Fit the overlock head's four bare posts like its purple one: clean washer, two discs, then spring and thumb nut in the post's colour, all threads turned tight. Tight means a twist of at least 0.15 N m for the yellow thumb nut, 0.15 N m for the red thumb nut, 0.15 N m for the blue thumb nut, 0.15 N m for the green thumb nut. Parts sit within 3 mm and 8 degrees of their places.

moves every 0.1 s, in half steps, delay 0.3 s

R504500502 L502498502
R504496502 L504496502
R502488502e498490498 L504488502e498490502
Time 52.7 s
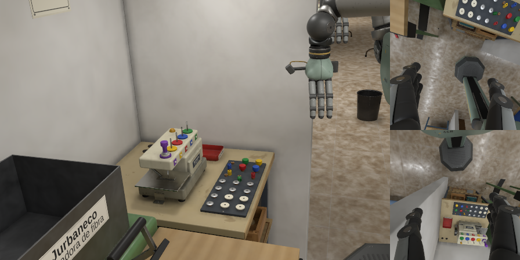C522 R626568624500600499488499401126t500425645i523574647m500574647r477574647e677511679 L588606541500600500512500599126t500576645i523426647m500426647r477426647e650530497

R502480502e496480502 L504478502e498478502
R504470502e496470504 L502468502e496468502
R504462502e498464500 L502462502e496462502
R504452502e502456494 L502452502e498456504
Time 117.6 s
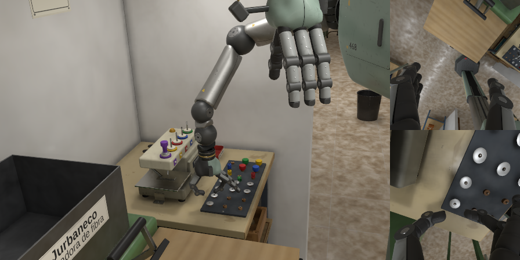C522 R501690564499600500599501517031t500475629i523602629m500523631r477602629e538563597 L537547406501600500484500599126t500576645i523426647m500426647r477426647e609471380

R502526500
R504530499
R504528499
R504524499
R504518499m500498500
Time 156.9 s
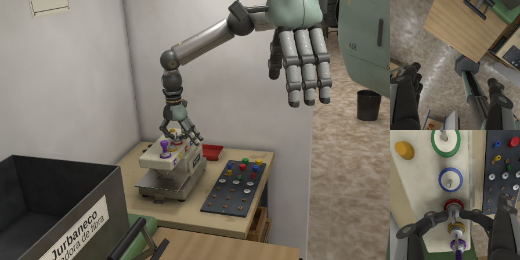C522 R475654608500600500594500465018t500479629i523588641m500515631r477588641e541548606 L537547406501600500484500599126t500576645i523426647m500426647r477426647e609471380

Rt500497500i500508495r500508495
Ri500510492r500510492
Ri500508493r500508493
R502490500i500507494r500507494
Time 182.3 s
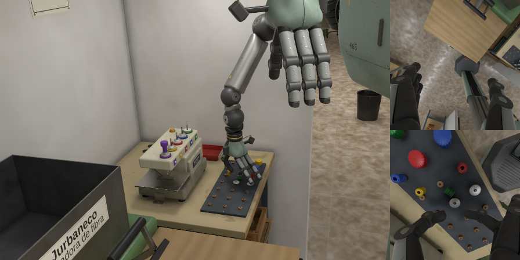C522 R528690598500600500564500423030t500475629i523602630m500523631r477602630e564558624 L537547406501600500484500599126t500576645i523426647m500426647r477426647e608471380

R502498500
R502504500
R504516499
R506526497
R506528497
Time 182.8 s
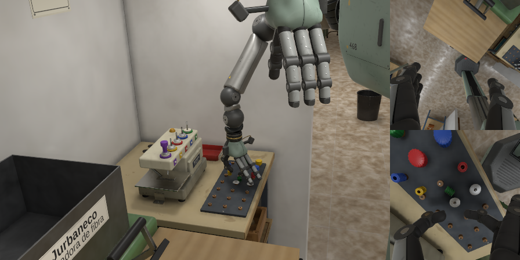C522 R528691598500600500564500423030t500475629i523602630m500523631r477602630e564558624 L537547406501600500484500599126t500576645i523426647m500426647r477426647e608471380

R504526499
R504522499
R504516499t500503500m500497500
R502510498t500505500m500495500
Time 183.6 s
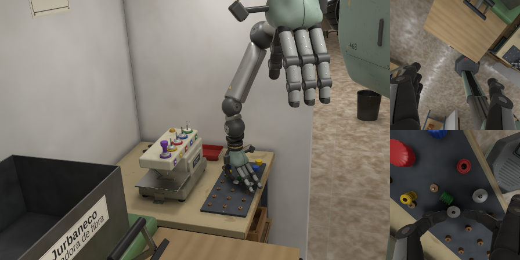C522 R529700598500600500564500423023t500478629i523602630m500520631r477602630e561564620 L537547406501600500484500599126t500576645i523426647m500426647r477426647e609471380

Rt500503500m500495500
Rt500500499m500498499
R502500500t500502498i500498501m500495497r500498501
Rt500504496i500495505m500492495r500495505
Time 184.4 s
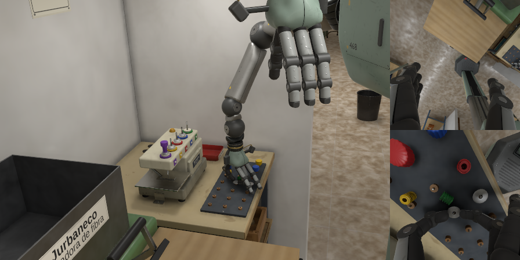C522 R529700598500600500564500423018t500480629i523598633m500515630r477598633e561564620 L537547406501600500484500599126t500576645i523426647m500426647r477426647e608471380

R502492500t500504498i500493505m500494497r500493505
R502484500i500496503m500494497r500496503
R502478500i500497502r500497502
R500470500i500499500m500495498r500499500
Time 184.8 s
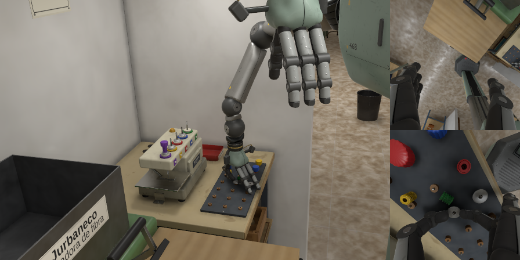C522 R529699598500600500564500423017t500480629i523591639m500515631r477591639e561563621 L537547406501600500484500599126t500576645i523426647m500426647r477426647e608471380

R500460498t500503499i500502499r500502499e504472511
R495438505500496500500i500501499r500501499
R488418511500490500500i500499500r500499500
R479410518500486500500i500499500r500499500
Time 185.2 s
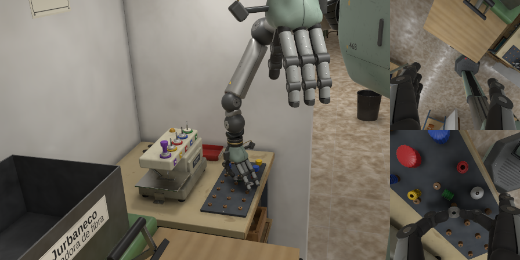C522 R529693598499600500564500423017t500480629i523588640m500515631r477588640e563559623 L537547406501600500484500599126t500576645i523426647m500426647r477426647e609471380

R472412524500484500500i500498501r500499501
R468412527500484500500i500498501r500498501
R469414528502484500500
R467412527502484498500r500500499
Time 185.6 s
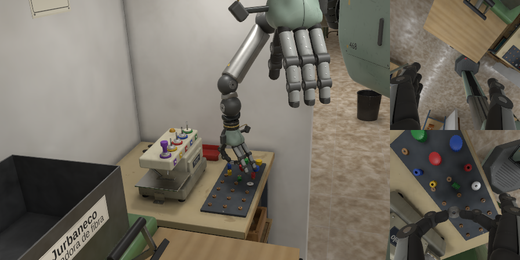C522 R524675602499600500571500430017t500480629i523588640m500515631r477588640e569549629 L537547406501600500484500599126t500576645i523426647m500426647r477426647e608471380

R467414527500486498500r500499500
R465416531500486500500
R462420534500484500500
R453432540500484500500
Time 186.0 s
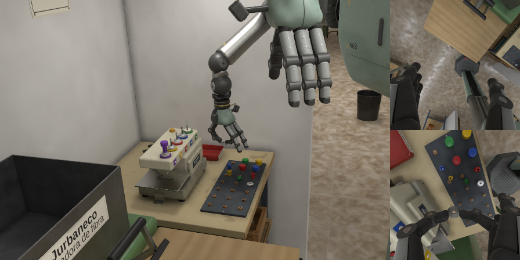C522 R517656608500600500579500438017t500480629i523586641m500515631r477587640e573543632 L537547406501600500484500599126t500576645i523426647m500426647r477426647e608471380

R442442546502486500500
R435460551502486500500
R431478556500484500500e442490473
R428490559500484500500e432496462
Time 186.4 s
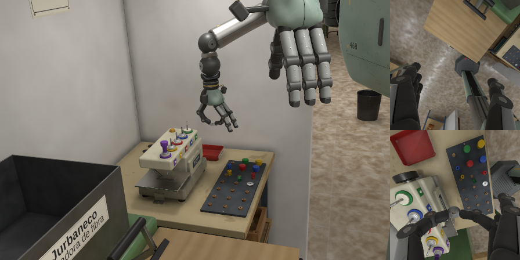C522 R506641617499600500585500448017t500480629i523586641m500515631r477586641e572540631 L537547406501600500484500599126t500576645i523426647m500426647r477426647e608471380

R430498559502486502500
R448504545502486502500
R463502532502486502500
R479500518502490500500
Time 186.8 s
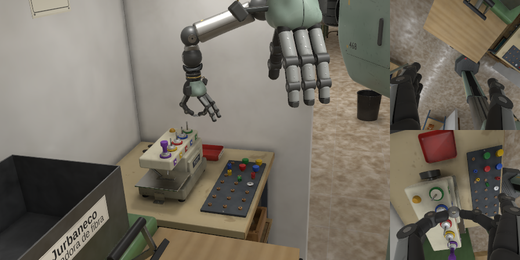C522 R491639630500600499591500458017t500480629i523586641m500515631r477586641e559540624 L537547406501600500484500599126t500576645i523426647m500426647r477426647e609471380

R490498510
hold
R502498500500500502500
hold
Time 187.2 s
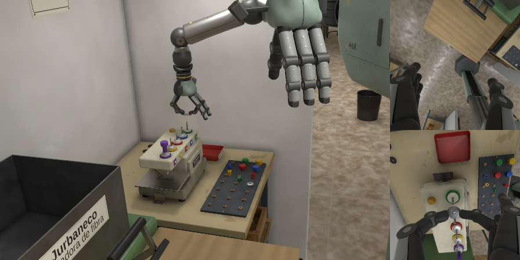C522 R484639635500600500594500465017t500480629i523586641m500515631r477586641e551541618 L537547406501600500484500599126t500576645i523426647m500426647r477426647e609471380

hold
hold
hold
hold
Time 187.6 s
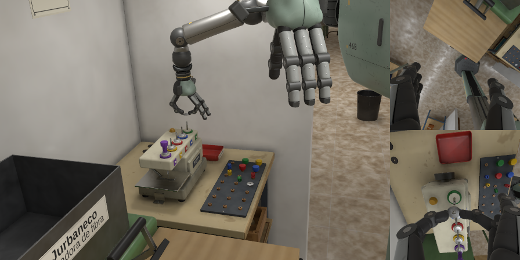C522 R484639636499600500594501465017t500480629i523586641m500515631r477586641e551541618 L537547406501600500484500599126t500576645i523426647m500426647r477426647e609471380

hold
hold
hold
R504498497
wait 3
R504516497
R504536497
R504532497
R504516497
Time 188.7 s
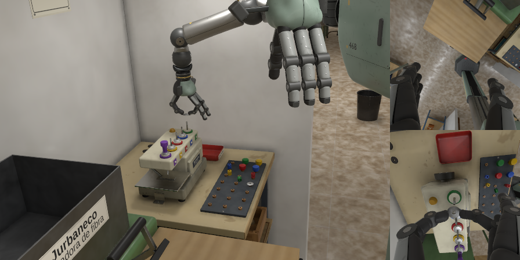C522 R484640635499600500594501465017t500480629i523586641m500515631r477586641e551542618 L537547406501600500484500599126t500576645i523426647m500426647r477426647e609471380

R504508497
R504508497
R504512499
R504516497
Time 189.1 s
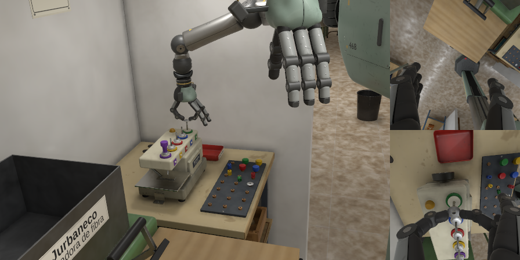C522 R484646635499600500594500465017t500480629i523586641m500515631r477586641e550545617 L537547406501600500484500599126t500576645i523426647m500426647r477426647e609471380

R502518498
R502520498
R504520497
R504518497t500502499m500497498r500501500
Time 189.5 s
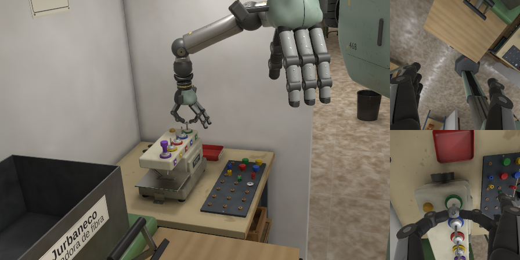C522 R484650635499600500594501465017t500480630i523586641m500515631r477586641e549547616 L537547406501600500484500599126t500576645i523426647m500426647r477426647e609471380

R504512497t500501499m500499499r500501500
R504508497t500500499m500501500r500499500
Rt500499500r500499500
R504500497m500502500
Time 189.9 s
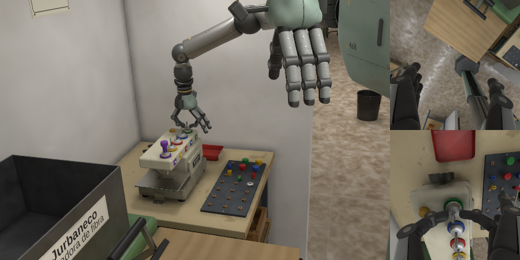C522 R484654635500600500594500465017t500480629i523586641m500515631r477586641e548549614 L537547406501600500484500599126t500576645i523426647m500426647r477426647e609471380

Rt500498500m500502500
Rt500496500m500504500
Rt500493500i500505497m500507500r500506497
Rt500496500i500511493r500510494
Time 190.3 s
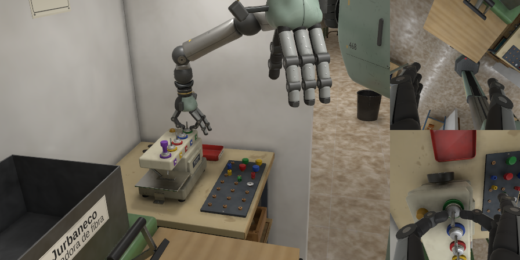C522 R484656635499600500594501465019t500479629i523586641m500516631r477585641e548550614 L537547406501600500484500599126t500576645i523426647m500426647r477426647e609471380

Rt500498500i500512492r500511493
Ri500511492r500511492
R502484500i500507494r500508494
R502468500t500501500r500506495
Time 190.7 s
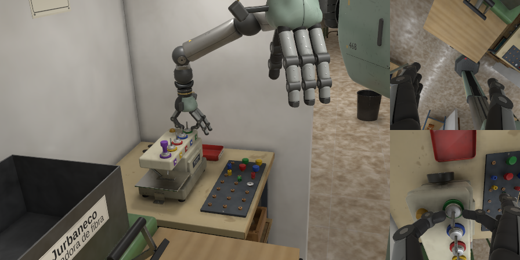C522 R484656635499600500594501465030t500474629i523593637m500522631r477592637e548550614 L537547406501600500484500599126t500576645i523426647m500426647r477426647e609471380

R504446497i500503498
R507428495
R531434480500498500500r500502498
R561454458500496500500
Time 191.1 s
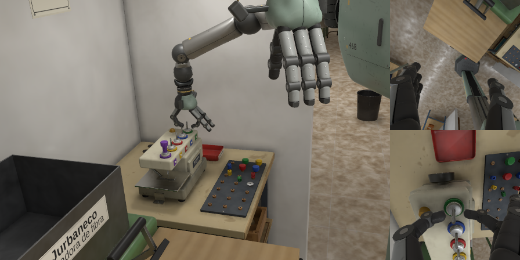C522 R484651635499600500594501465031t500474629i523601631m500523631r477602630e550546616 L537547406501600500484500599126t500576645i523426647m500426647r477426647e609471380

R581486445500496500500i500501499
R586514438500496500500
R584538439500494498500i500502498
R578552440498494498500
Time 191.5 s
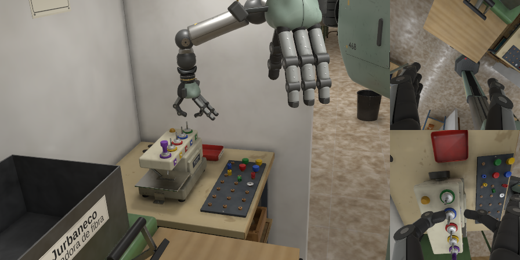C522 R492640629499600500594501467030t500475629i523601631m500523631r477601631e563540627 L537547406501600500484500599126t500576645i523426647m500426647r477426647e609471380

R573560445498494500500
R571564447
R573566447500496500500
R576566449498494500500
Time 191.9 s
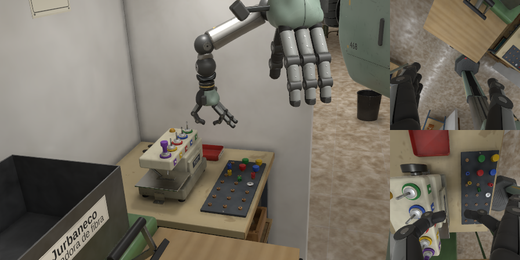C522 R510649617499600500596501470030t500475629i523601631m500523631r477601631e573542632 L537547406501600500484500599126t500576645i523426647m500426647r477426647e608471380

R574564449498494500500e495512497
R572564449500494500500
R566566450500494500500
R568572454
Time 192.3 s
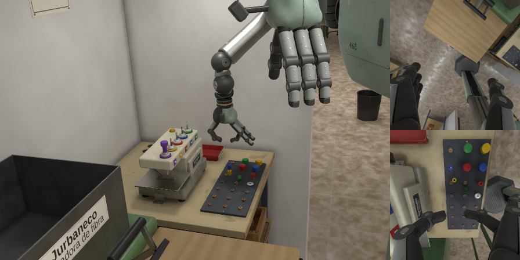C522 R525664606499600500597501474030t500475629i523601631m500523631r477601631e575545632 L537547406501600500484500599126t500576645i523426647m500426647r477426647e608471380

R550568464498496500500
R532562477498494500500
R514546489500494500500
R505530495500494500500
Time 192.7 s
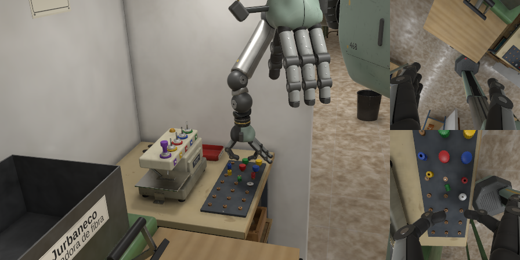C522 R539680595500600500597500477030t500475629i523601631m500523631r477601631e571551630 L537547406501600500484500599126t500576645i523426647m500426647r477426647e608471380

R502518498
R502510500
R502504500
hold
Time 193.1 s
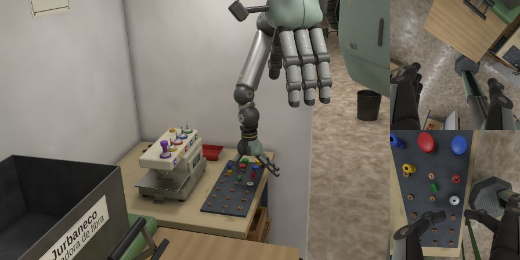C522 R542689593500600500598500482030t500475629i523601631m500523631r477601631e568556627 L537547406501600500484500599126t500576645i523426647m500426647r477426647e608471380

hold
R502498500
hold
R500498502
hold
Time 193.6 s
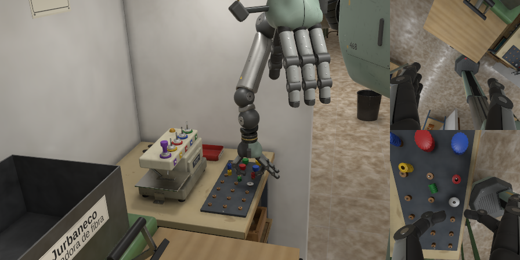C522 R542690593500600500598500482030t500475629i523601631m500523631r477601631e567556627 L537547406501600500484500599126t500576645i523426647m500426647r477426647e608471380

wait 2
R502512500
R504526501
R504530501
R504528499
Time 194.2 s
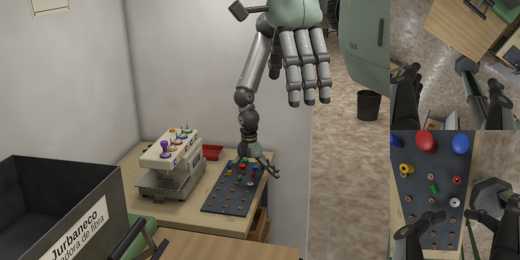C522 R541691594500600500598500482030t500475629i523601631m500523631r477601631e567557626 L537547406501600500484500599126t500576645i523426647m500426647r477426647e608471380

R504524499
R502520500t500502500i500502498m500498500r500502498
R502512500t500505500m500495500
R502506500
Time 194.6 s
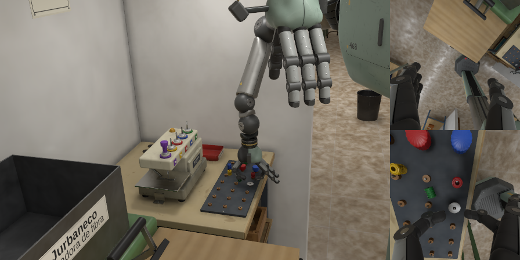C522 R542697594500600500598500482030t500475629i523601631m500523631r477601631e565561624 L537547406501600500484500599126t500576645i523426647m500426647r477426647e608471380

Rt500504500m500495500
Rt500503500m500495500
Rt500503500m500495500
Rt500503500m500495500
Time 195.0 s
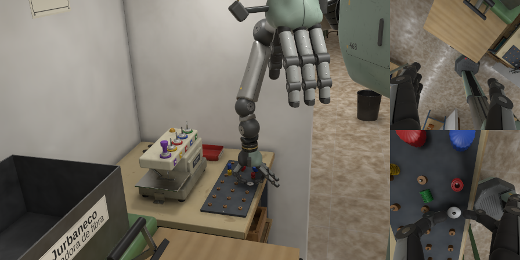C522 R542700594500600500598500482023t500479629i523600631m500519631r477600631e564562623 L537547406501600500484500599126t500576645i523426647m500426647r477426647e608471380

Rt500500499i500502498m500498499r500502498
Rt500502498i500500499m500494497r500499500
Rt500504497i500496503m500492495r500496503
Rt500504497i500494505r500494505
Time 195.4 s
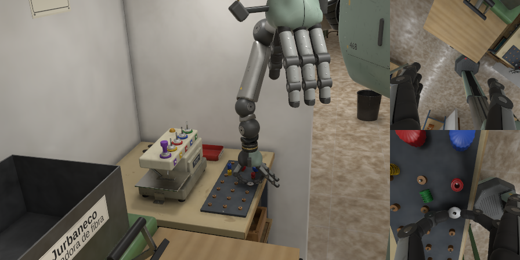C522 R542700594500600500598500482019t500480630i523600632m500517632r477600631e564562623 L537547406501600500484500599126t500576645i523426647m500426647r477426647e608471380

Rt500505498i500495504m500491496r500495504
R502496500i500496503m500492497r500496503
R502490500t500504498m500493497
R502484500m500494497
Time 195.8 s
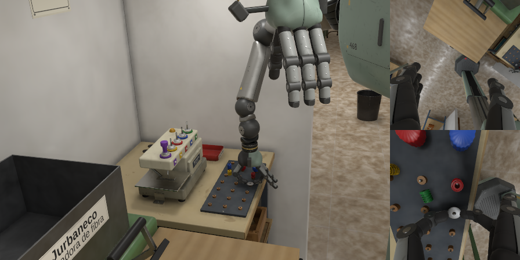C522 R542700594500600500598500482019t500479629i523593637m500516631r477593637e564562623 L537547406501600500484500599126t500576645i523426647m500426647r477426647e608471380

R502478498
R500468500500502500500i500500499
R496456503500504500500i500501499m500495497r500501499e509470515
R484440513500504500500t500503498e514462518
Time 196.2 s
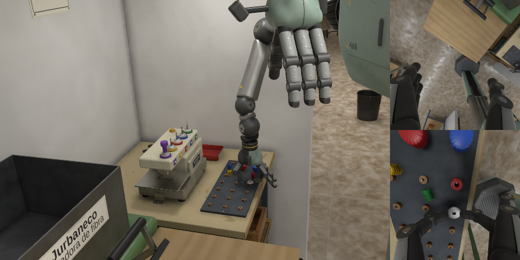C522 R542697594500600500598500482019t500479629i523590639m500516631r477590639e565560624 L537547406501600500484500599126t500576645i523426647m500426647r477426647e608471380

R466426525500504500500i500504497r500502498
R454424535500504500500m500495498
R446428539500504500500
R445430539500506500500i500505496r500505496
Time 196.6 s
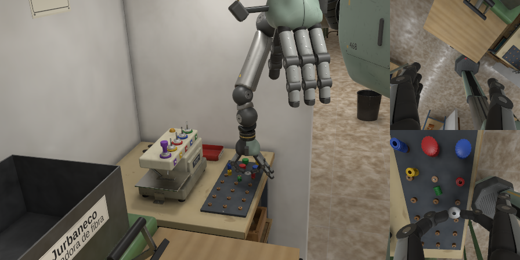C522 R538685597500600500598500479019t500479629i523588641m500516631r477588640e569552629 L537547406501600500484500599126t500576645i523426647m500426647r477426647e608471380

R443430542
R443432542502504500500
R443430540502504500500
R443428540500506500500
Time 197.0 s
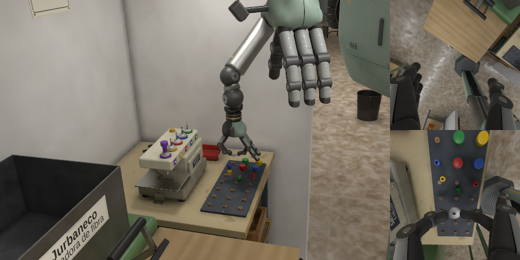C522 R526669606499600499597500475019t500479629i523588641m500516631r477588641e573546632 L537547406501600500484500599126t500576645i523426647m500426647r477426647e608471380

R445430539500506500500
R441432542
R441436542502504500500
R435440545502506500500
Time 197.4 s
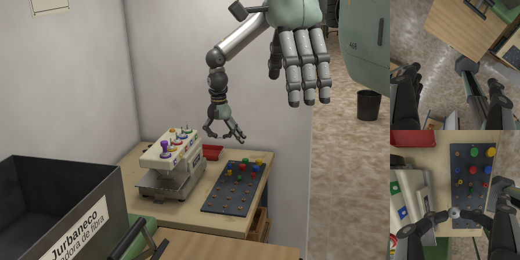C522 R513654615499600499596500472019t500479629i523588641m500516631r477588641e573542632 L537547406501600500484500599126t500576645i523426647m500426647r477426647e608471380

R432450548
R428466549500504500500e436492464
R428480549500506500500
R443488540502504502500
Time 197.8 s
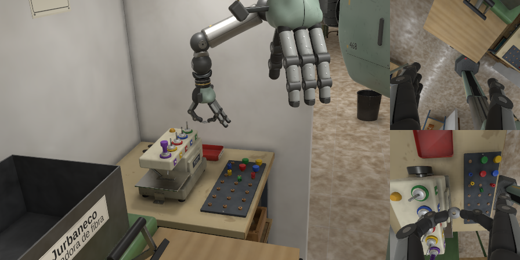C522 R499642626500600500595500469019t500479629i523588641m500516631r477588641e566541628 L537547406501600500484500599126t500576645i523426647m500426647r477426647e608471380

R464496525502504502500
R483498516
R492498510
hold
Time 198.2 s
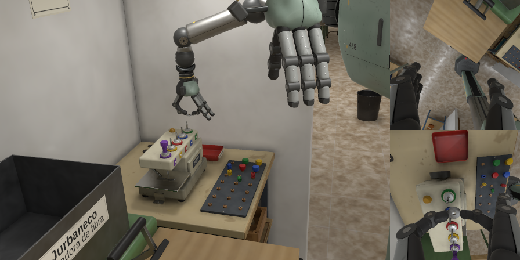C522 R486639634500600499594500466019t500479629i523588641m500516631r477588641e553541620 L536547406501600500484500599126t500576645i523426647m500426647r477426647e609471380

hold
hold
hold
hold
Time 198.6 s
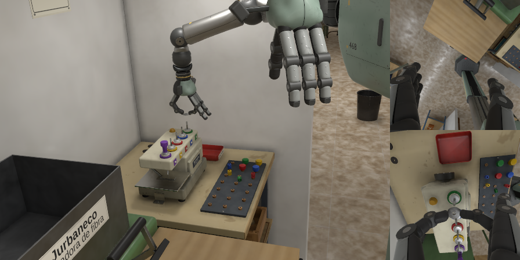C522 R484639636500600500594500465019t500479629i523588641m500516631r477588641e551541618 L537547406501600500484500599126t500576645i523426647m500426647r477426647e609471380

hold
R504496497
hold
hold
R504498497
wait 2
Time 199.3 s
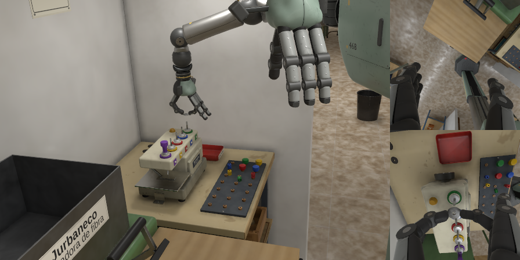C522 R484640636499600500594500465019t500479629i523588641m500516631r477588641e551541618 L537547406501600500484500599126t500576645i523426647m500426647r477426647e609471380

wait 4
R504516497
R502536498
R502532498
R502518500
R504510499
R504508497
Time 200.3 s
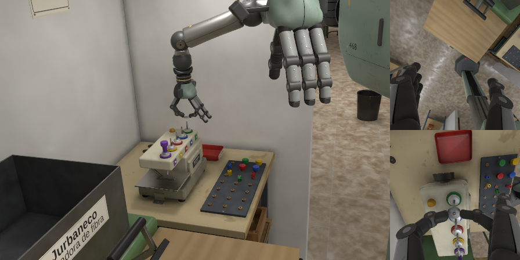C522 R484645635500600500594500465019t500479629i523588641m500516631r477588641e550544617 L537547406501600500484500599126t500576645i523426647m500426647r477426647e609471380

R504510497
R504514497
R504516497
R502516498
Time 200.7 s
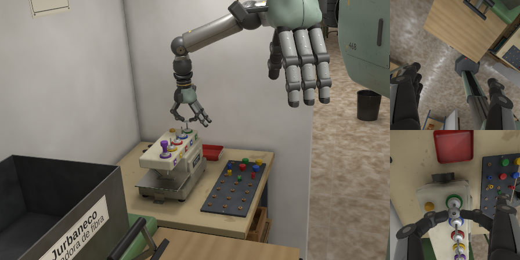C522 R484648636500600500594500465019t500479629i523588641m500516631r477588641e549546616 L537547406501600500484500599126t500576645i523426647m500426647r477426647e609471380

R502516498
R504516499t500502500i500504497m500496498r500505497
R504510497t500501500i500502499m500499500r500502499
R504506497t500499500i500501500m500501500r500500501
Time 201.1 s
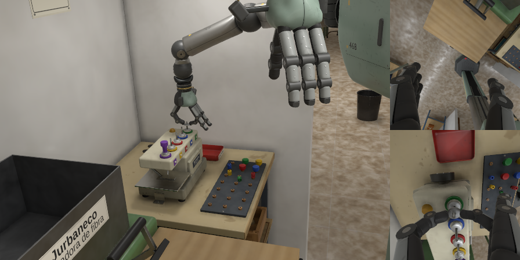C522 R484652636500600500594500465018t500480628i523588641m500515631r477588641e548548615 L537547406501600500484500599126t500576645i523426647m500426647r477426647e609471380

R502502498m500502500
R502500498t500498499
Rt500496500i500505496m500505500r500506496
R504498499t500495500i500510493m500507500r500510493
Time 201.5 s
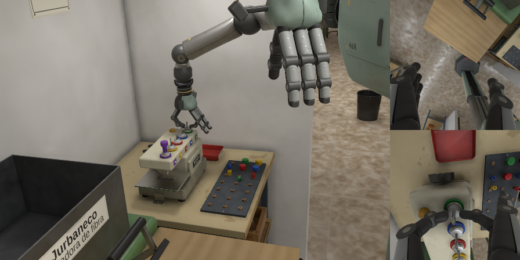C522 R484654636500600500594500465018t500479629i523588641m500515631r477588641e548549614 L537547406501600500484500599126t500576645i523426647m500426647r477426647e609471380

Ri500508495r500508494
Rt500498500i500512490r500510492
Ri500508494
R504490497t500503501i500508493m500498500
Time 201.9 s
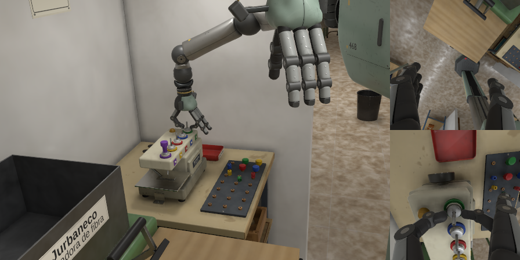C522 R484655636499600500594500465027t500476628i523591639m500521631r477592638e548549614 L537547406501600500484500599126t500576645i523426647m500426647r477426647e609471380

R504476497
R504456497
R506434497t500501500r500504497
R522430488498500500500
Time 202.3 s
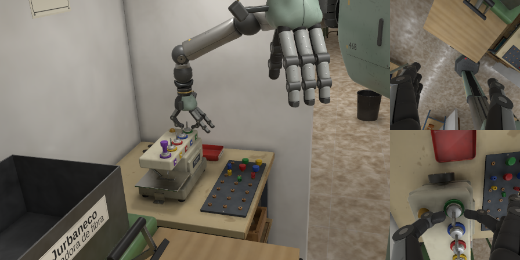C522 R484654636500600500594500465029t500476629i523601631m500522631r477596635e548548615 L537547406501600500484500599126t500576645i523426647m500426647r477426647e609471380

R555448467492500502500r500504497
R580480452490500502500r500504496
R587516446488500502500
R585544447486500503500r500503497
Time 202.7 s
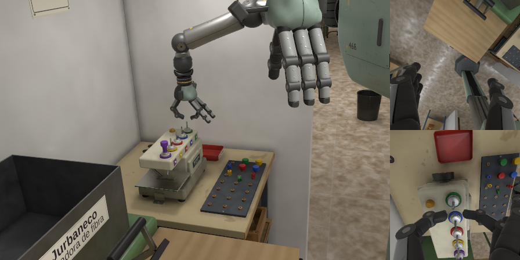C522 R487641633499600499594501465026t500477629i523602629m500521631r477599632e558541624 L537547406501600500484500599126t500576645i523426647m500426647r477426647e609471380

R578562450486500503500r500503498
R572572453486500503500
R569576456486500503500r500503497
R569578458488500502500
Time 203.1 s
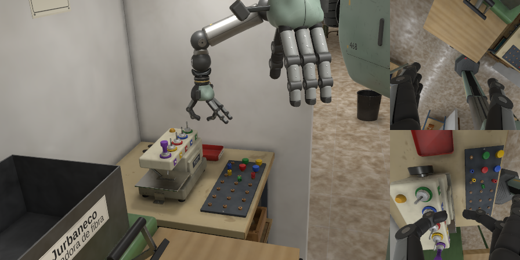C522 R505647622497599490594500465026t500477629i523602629m500521631r477599632e574542632 L537547406500600500484500599126t500576645i523426647m500426647r477426647e609471380

R569578458488500502500r500501499
R567580458487500505500
R564582461487500505500e493520495
R552580465487500505500e480524490
